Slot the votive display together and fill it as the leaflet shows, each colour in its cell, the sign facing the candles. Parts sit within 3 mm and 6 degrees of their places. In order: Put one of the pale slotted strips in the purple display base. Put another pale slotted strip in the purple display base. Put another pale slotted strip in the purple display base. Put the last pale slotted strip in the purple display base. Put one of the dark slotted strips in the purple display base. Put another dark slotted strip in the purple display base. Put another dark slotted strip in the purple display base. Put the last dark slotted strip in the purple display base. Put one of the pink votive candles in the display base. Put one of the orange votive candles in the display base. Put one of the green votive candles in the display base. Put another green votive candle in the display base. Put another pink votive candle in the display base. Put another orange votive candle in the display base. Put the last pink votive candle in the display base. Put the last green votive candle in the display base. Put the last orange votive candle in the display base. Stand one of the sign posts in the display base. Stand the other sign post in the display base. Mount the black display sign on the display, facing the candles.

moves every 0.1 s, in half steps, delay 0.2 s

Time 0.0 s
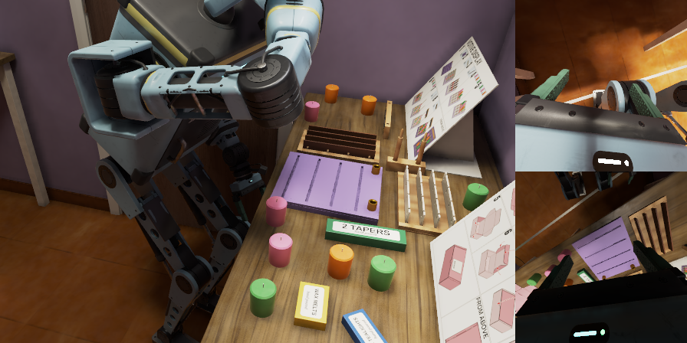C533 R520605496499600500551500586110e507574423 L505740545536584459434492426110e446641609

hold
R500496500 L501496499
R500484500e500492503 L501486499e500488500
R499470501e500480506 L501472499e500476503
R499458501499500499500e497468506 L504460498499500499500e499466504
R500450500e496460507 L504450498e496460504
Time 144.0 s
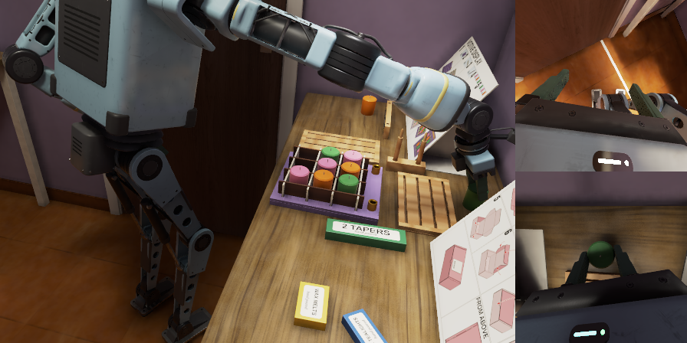C533 R636653464537593500500500400045e545570454 L416705593548584525557492418110e336612549

R497458500500498500490
R487434502500492500500
R475426507500486500500
R458442510500476500500
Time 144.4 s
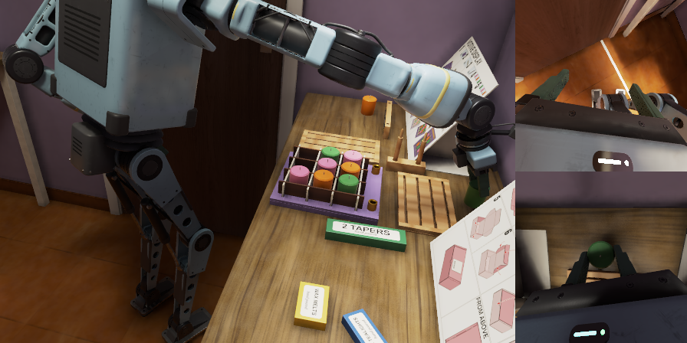C533 R636647464537593500501500400045e543565450 L416705593548584526557492418110e336612549

R441470514500466500500
R434484515500462500500
R434486515501462501500
R434486518501460501500e468462467
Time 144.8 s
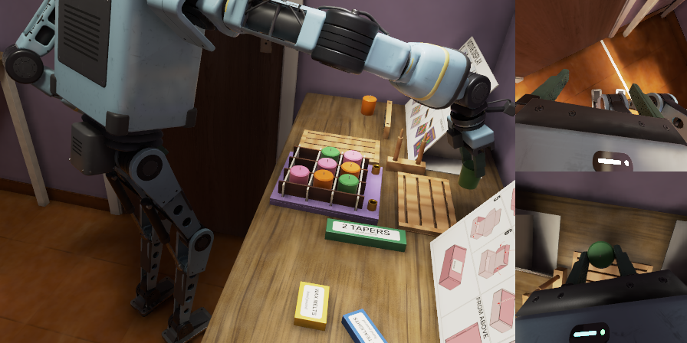C533 R628637465537593506517499401045e538556442 L416705593548584525557492418110e336612549

R436486517500460500500e462466467
R434484515500462500500
R433486514500462500500
R434484515500462500500
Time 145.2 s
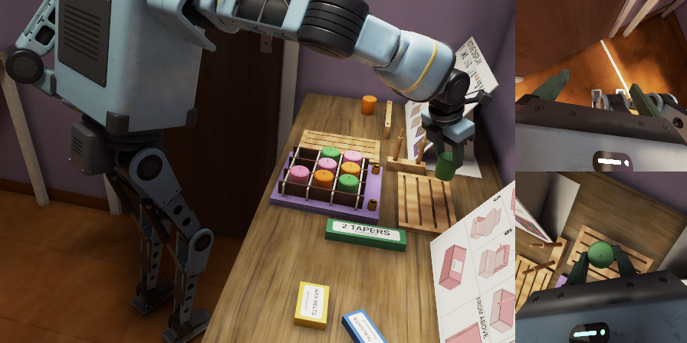C533 R614633469534593516545499410045e531547434 L416705593548584525557492418110e336612549

R433486517500462503500
R434484515500462503500
R433484514500462500500
R433484514500462500500
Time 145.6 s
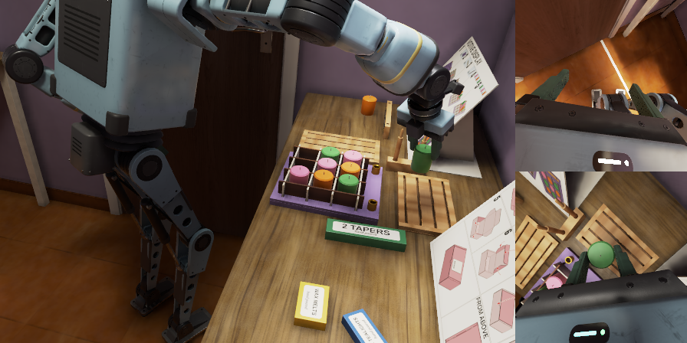C533 R599630472528593525568500426045e523540429 L416705593548584526557492418110e336612549

R433486514500460500500
R434484515500460500500
R434484515500462500500
R433486514500462503500
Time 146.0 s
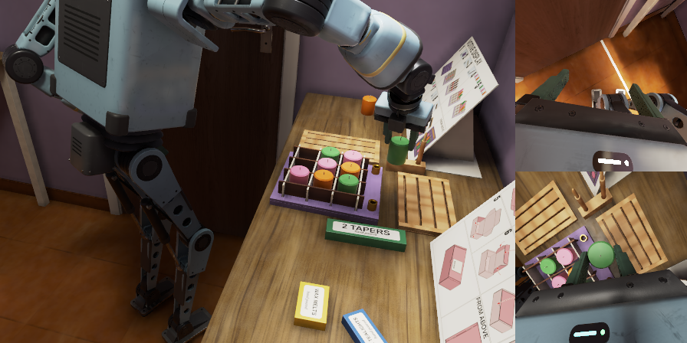C533 R585627475520593532586499449045e516535425 L416705593548584525557492418110e336612549

R433486514501462501500
R432488511500462500500e467496486
R432490511500462500500e468498487
R433496514500462500500e473496491
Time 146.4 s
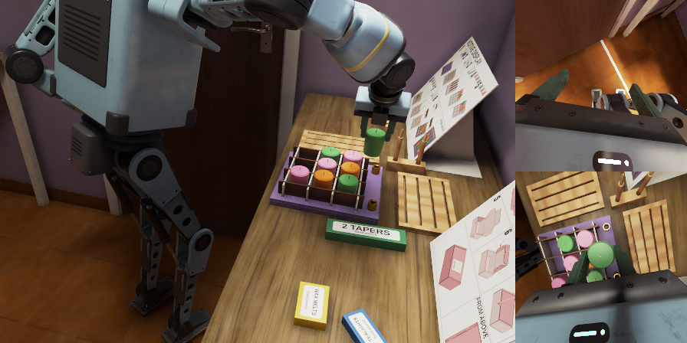C533 R571623478509593536597500475045e509532422 L416705593548584525557492418110e336612549

R433502514499462501500e479496494
R432504511499462501500
R432508511500462500500
R432510511500462500500
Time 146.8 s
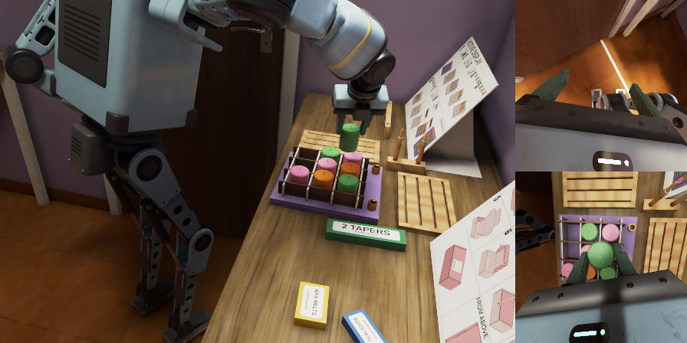C533 R554623480498593537600500507045e502531420 L416705593548584525557492418110e336612549

R435510511500462500500
R437510509500464500500
R442514509500468500500
R458522507500476500500
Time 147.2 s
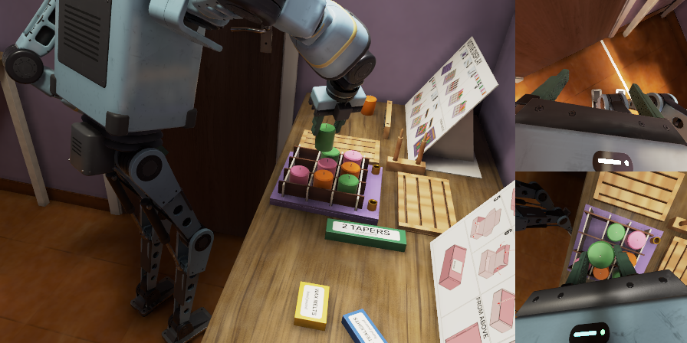C533 R542624482489593535595500532045e500530419 L416705593548584526557492418110e336612549

R477528504499486501500
R490520502
hold
hold
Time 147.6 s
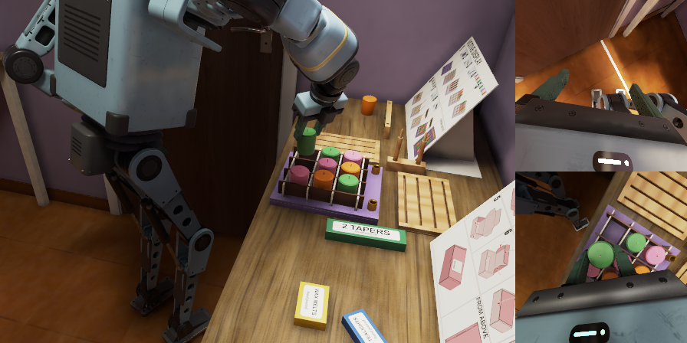C533 R532629484482593532587500549045e501531420 L416705593548584525557492418110e336612549

hold
hold
hold
R503500500
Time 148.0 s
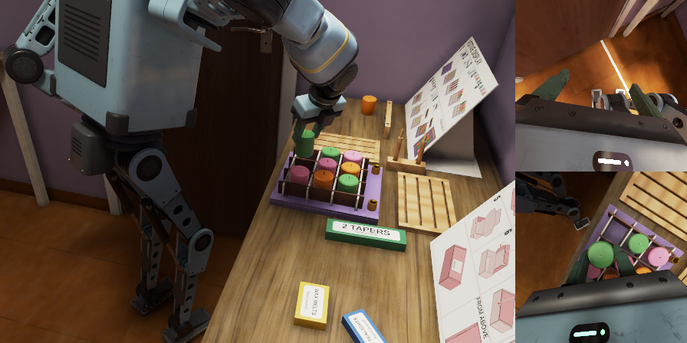C533 R532630484482593532588500548045e501531420 L416705593548584525557492418110e336612549

hold
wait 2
R501506499501500501500
R501514499503500503500
R501518499
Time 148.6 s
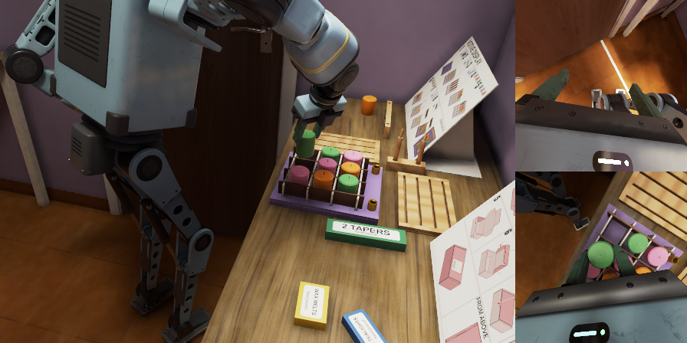C533 R532630484482593532588500548045e502531420 L416705593548584525557492418110e336612549

R501520499
R500526500
R500532500
R499536499e519520504
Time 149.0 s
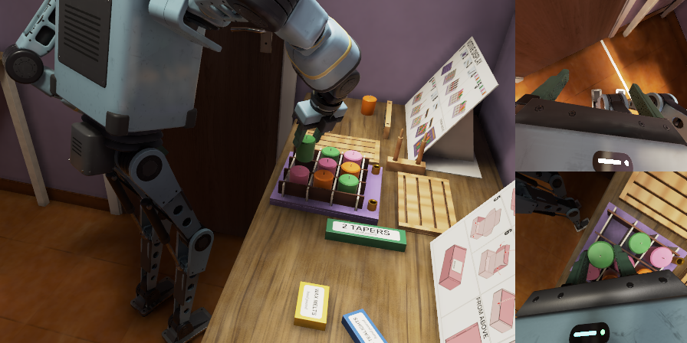C533 R532634483481592533588501548045e505533420 L416705593548584525557492418110e336612549

R501534499
R500532500
R500528500
R500526500
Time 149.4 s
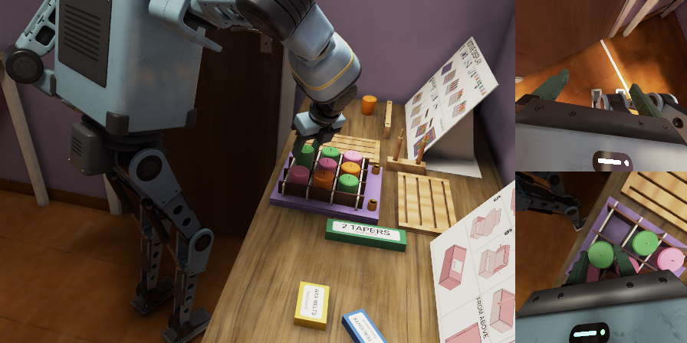C533 R532642483481592533587501548045e509537421 L416705593548584525557492418110e336612549

R500522500
R500514500
hold
hold
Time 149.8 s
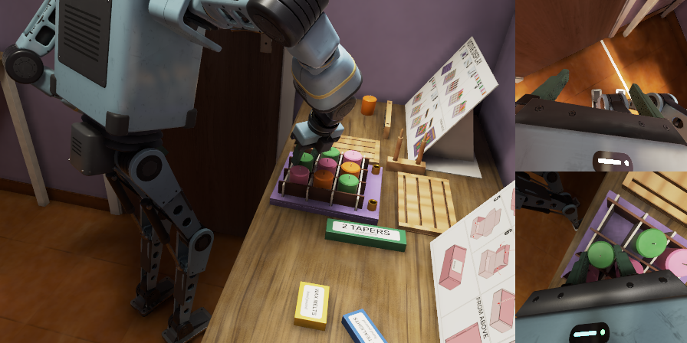C533 R532647483481592533587501549045e512538422 L416705593548584525557492418110e336612549

R499502499500500500513
hold
hold
hold
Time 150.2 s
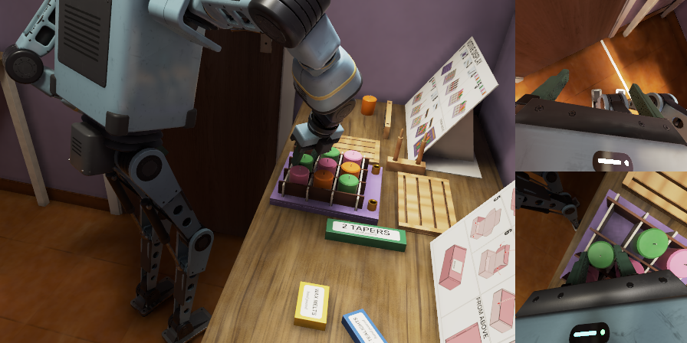C533 R532647483481592533588501548049e512539422 L416705593548584525557492418110e336612549

R501488501
R500470500
R507456510
R518448530500504500500
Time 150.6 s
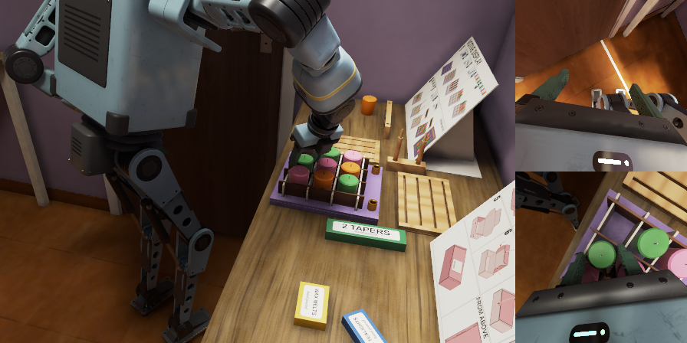C533 R532645483481592533588501548058e511537422 L416705593548584525557492418110e336612549

R533458555500508500500e517512505
R548482577500510500500e549532518
R559498593500512500500e572546531
R559502595499512501500
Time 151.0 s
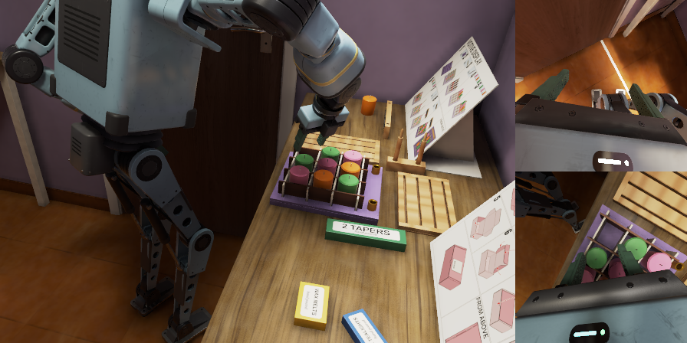C533 R536637489482592534589501546058e511537422 L416705593548584526557492418110e336612549

R560498594500512500503
R557502594500514500500
R557502594501514499500
R560500594501512499500
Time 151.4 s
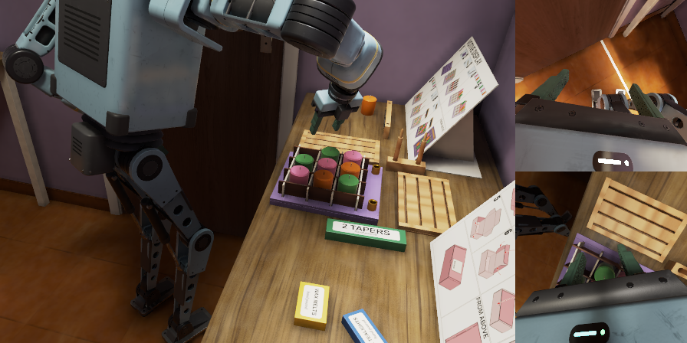C533 R548637510484593535593501538061e526547430 L416705593548584525557492418110e336612549

R560500594499512499500
R560500594499514499500
R557500594501514499500
R559500593501512499500
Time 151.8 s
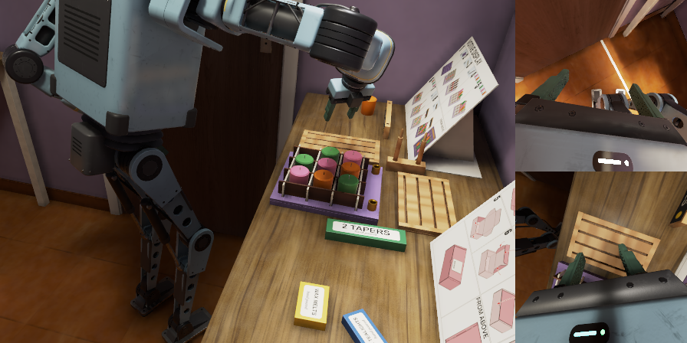C533 R561637530488593536596501529061e540558443 L416705593548584525557492418110e336612549

R559500593500512497503e543530586
R559502595499514499500e539524591
R559500595500514500500e532522595
R559500593501512499500
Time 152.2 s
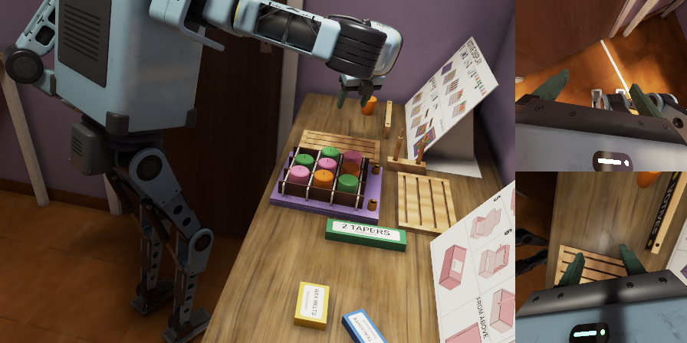C533 R574637553493593537598501518064e551567466 L416705593548584525557492418110e336612549

R559500593500512497500
R559504593499512499500
R559500593501512499500
R557500588501512499500
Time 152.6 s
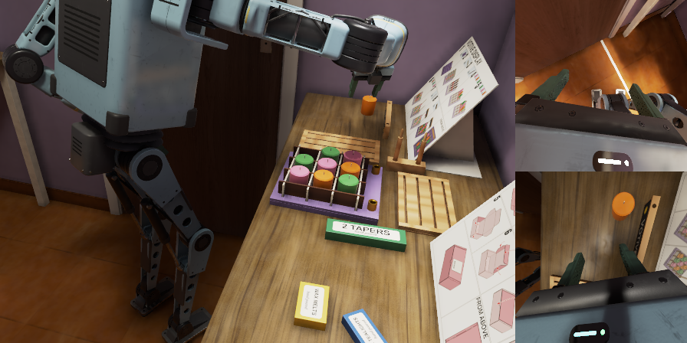C533 R587638574496593537600501509064e555572488 L416705593548584525557492418110e336612549

R547508570500510497500
R530520544500508497500
R515524519
hold
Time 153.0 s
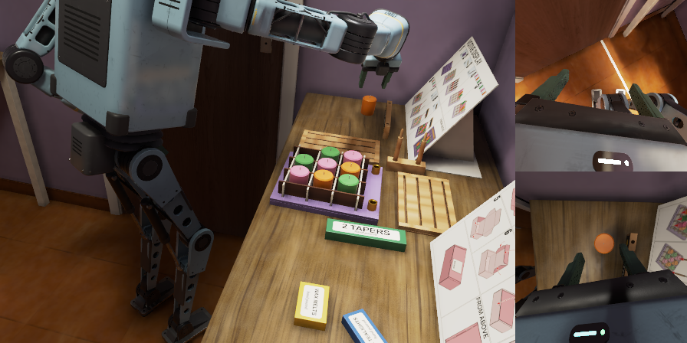C533 R597639591499593537600500501064e554574508 L416705594548584525557492418110e336612549

hold
R501502499
hold
hold
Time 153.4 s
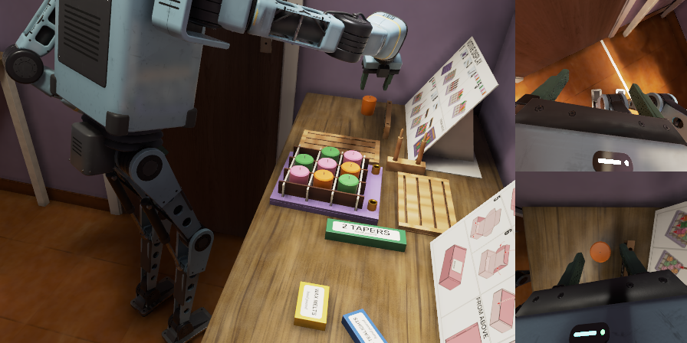C533 R598641592500593537600500500064e554575510 L416705593548584525557492418110e336612549

R497514500
R493530502
R492542500
R494542500
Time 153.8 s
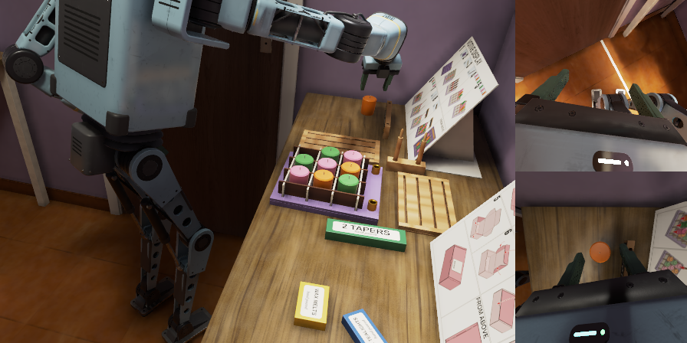C533 R597643592500593537600500500064e553576510 L416705593548584525557492418110e336612549

R497538500
R499528501
R500514500
hold
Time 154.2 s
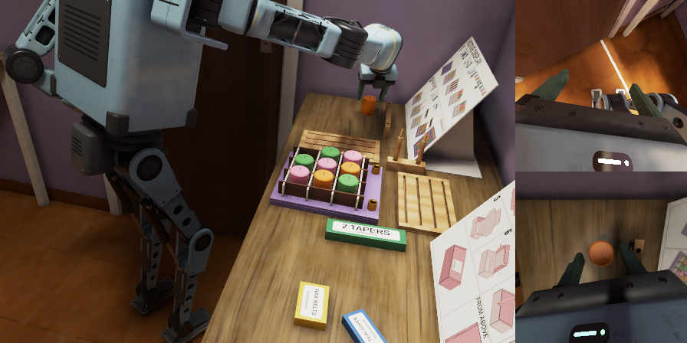C533 R596651592500593537600500500064e552579511 L416705593548584525557492418110e336612549

R500500500
R500500500500500500460
R500500500500500500460
R500500500500500500460
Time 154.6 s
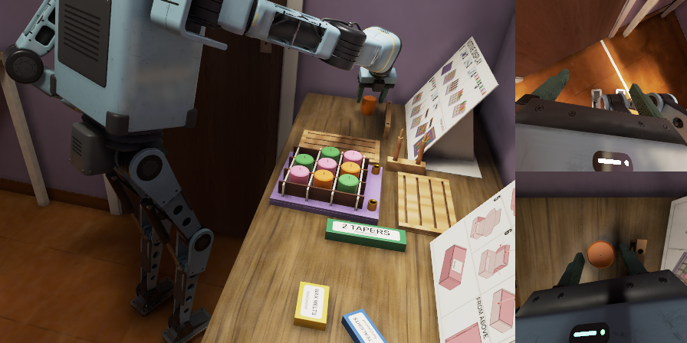C533 R596653592500593537600500500064e552580512 L416705593548584525557492418110e336612549

R500500500500500500460
R500500500500500500490
R500500500500500500490
R500490500500500500490
R500470500
R497444494
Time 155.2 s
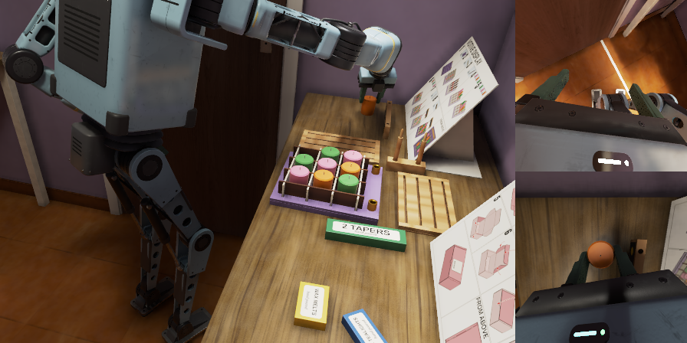C533 R596653592500593537600500500046e552580512 L416705593548584525557492418110e336612549

R490422485500498500500
R475428463501494501500
R456454432500488503500
R443480412499486501500
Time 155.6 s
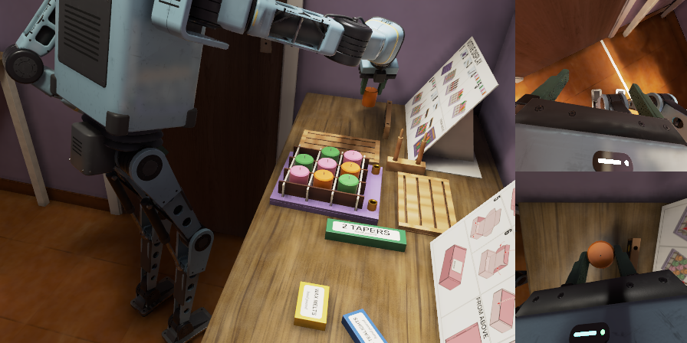C533 R595640590500593537600499501046e555574502 L416705594548584525557492418110e336612549

R437488406500484500500e497478385
R437492406500484500500
R437492406499486501500
R437490406500486503500
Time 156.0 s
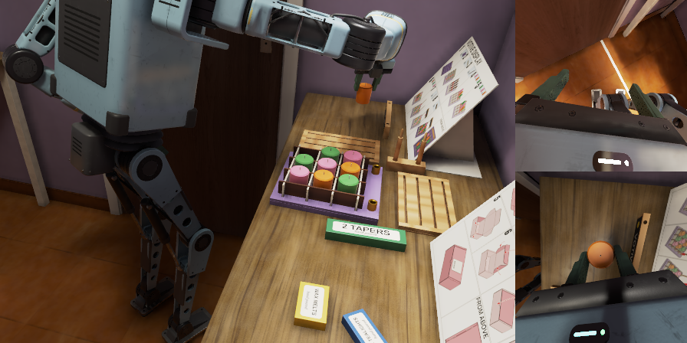C533 R584635572497593537599499511046e555569478 L416705593548584525557492418110e336612549

R437492406500484503500
R437492406499484501500
R437492406500484500500
R437492406500484500500
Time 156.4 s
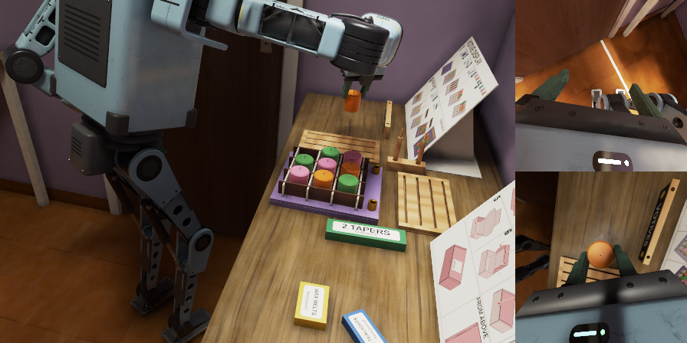C533 R571633552492593537598500521046e548564458 L416705593548584525557492418110e336612549

R440492406499486501500
R440492406499486501500
R438492408500486503500
R438492408500484500500
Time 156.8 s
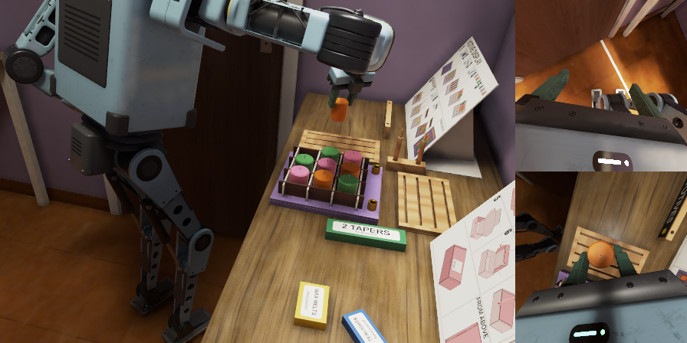C533 R559631534489593535595499531046e540558444 L416705593548584525557492418110e336612549

R438492408500484500500e426454439
R440490409499486501500
R444490413499486501500
R452500428499488501500
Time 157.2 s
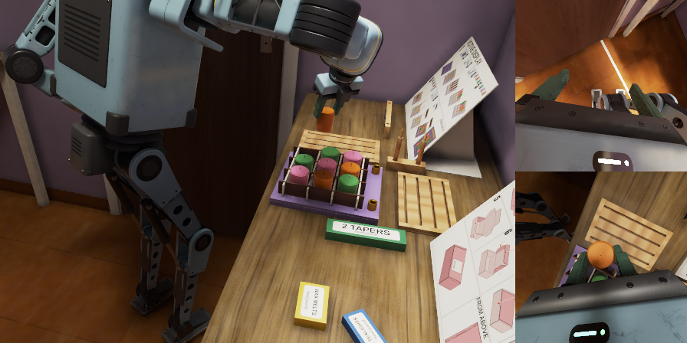C533 R546629514485593534591499541046e526547430 L416705594548584526557492418110e336612549

R470510453
R485514475500496500500
hold
hold
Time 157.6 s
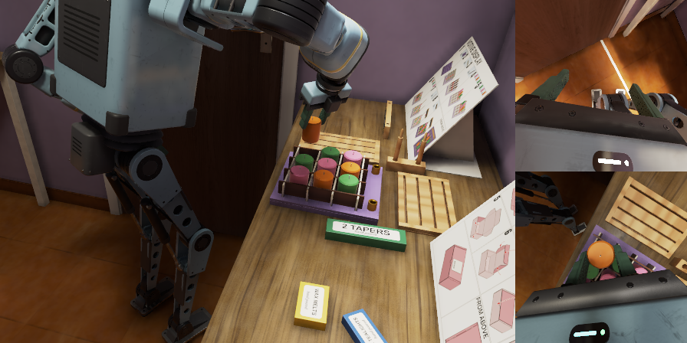C533 R537629498482593532588500548046e513539422 L416705593548584525557492418110e336612549

hold
R500508500
R501516501501500501500
R503520500
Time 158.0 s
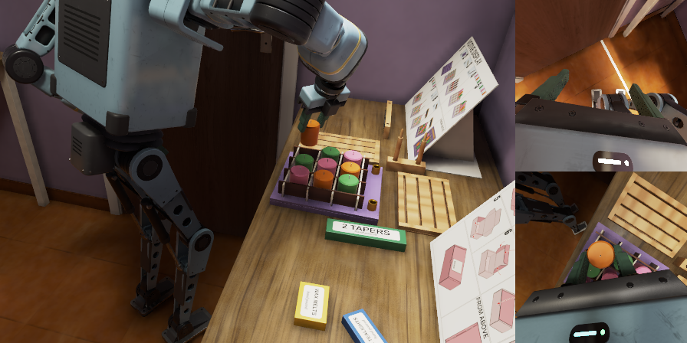C533 R536630497482593532587500549046e512539422 L416705593548584525557492418110e336612549

R503520500
R500526500
R500532500
R500534500
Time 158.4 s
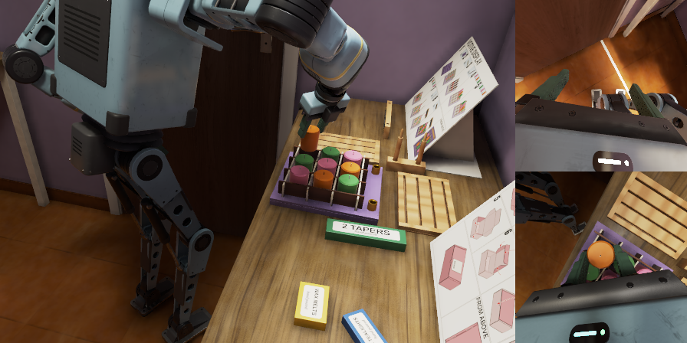C533 R536635497481593533587500549046e515540424 L416705593548584525557492418110e336612549

R500534500e514518508
R500532500
R500528500
R501524499
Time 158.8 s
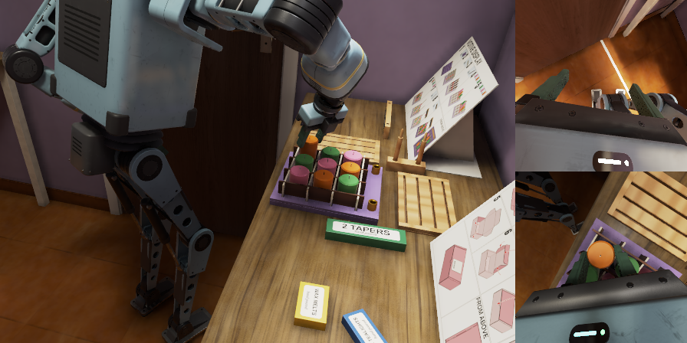C533 R536643498481593533587500549046e519543425 L416705593548584525557492418110e336612549

R500524500
hold
R500504500
hold
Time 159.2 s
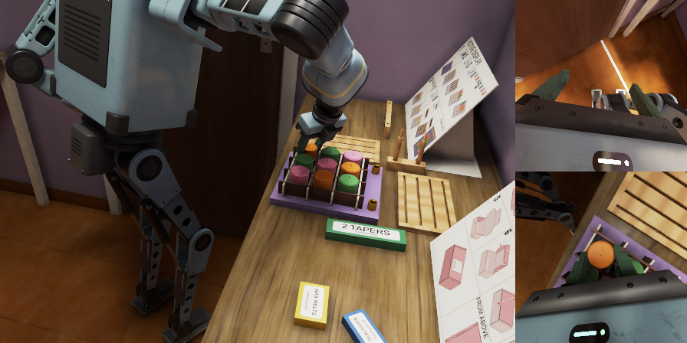C533 R536647497481593533587500549046e521545427 L416705594548584525557492418110e336612549

hold
R500502500500500500512
hold
hold
hold
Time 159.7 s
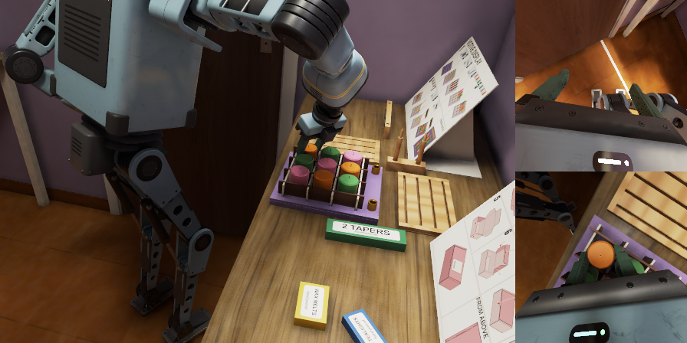C533 R536647497481593533587500549054e521545427 L416705593548584525557492418110e336612549

R500496500
R500480500
R501462501
R510442501499500499500
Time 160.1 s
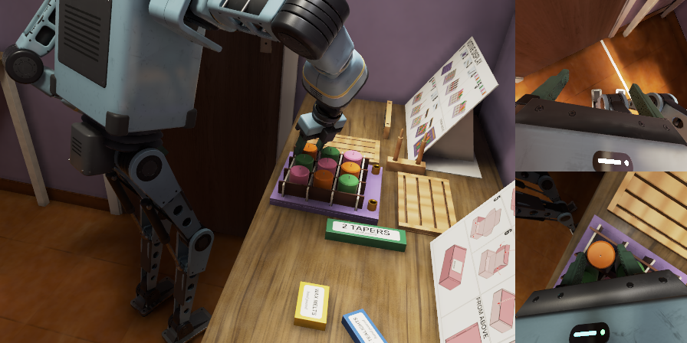C533 R536646497481593533587500549058e520544426 L416705593548584525557492418110e336612549

R527430503494500497494
R561444505491500495500
R591466508486500492490e532524516
R605480510483498492500
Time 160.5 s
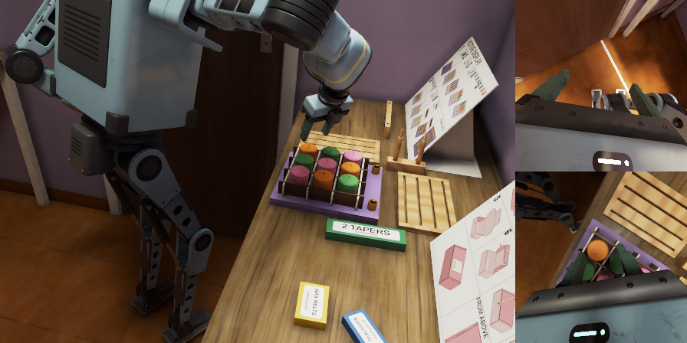C533 R543633498484594529587500549052e517541425 L416705593548584526557492418110e336612549

R609480511484498491495
R607480512483498489500
R605478510483500489496
R605480510483500489500
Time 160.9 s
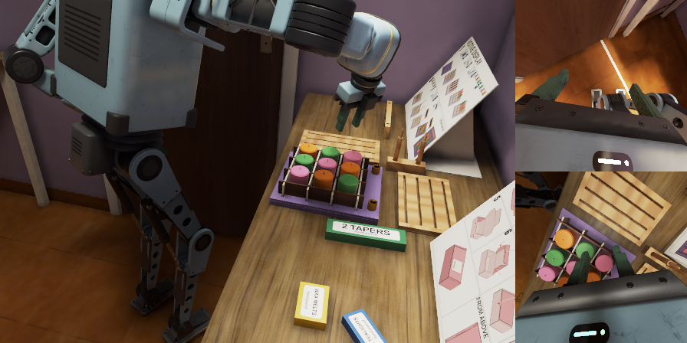C533 R563629500489597519587500550042e525546430 L416705593548584525557492418110e336612549

R606480509483498489495
R601482509483498489500
R592484509485500489500
R568496506490500493500
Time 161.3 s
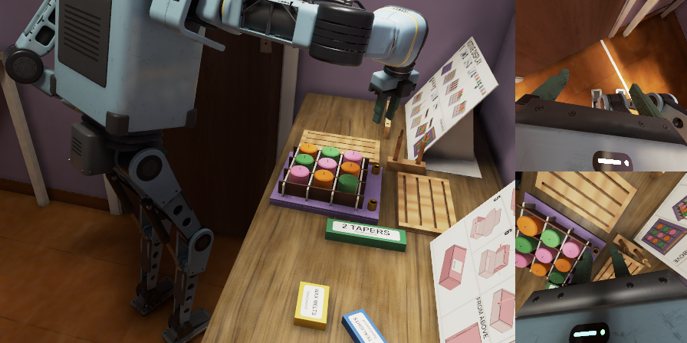C533 R588624503496600505586500551033e539555443 L416705593548584525557492418110e336612549

R541508503494498495500
R518510501
R504506501499500499500
hold
